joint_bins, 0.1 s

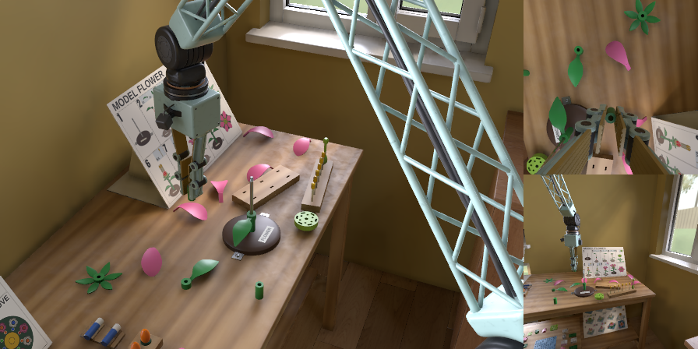R joints 28 38 98 0 43 -100, 735 -373 152, 2 0 -100, 95 -31 2, 16. Torso joints 31. Base. Camera 180 591 943, 31 -77 -57, -93 -38 1

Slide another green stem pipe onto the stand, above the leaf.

133 122 133 128 129 128 13 128 128 128 128
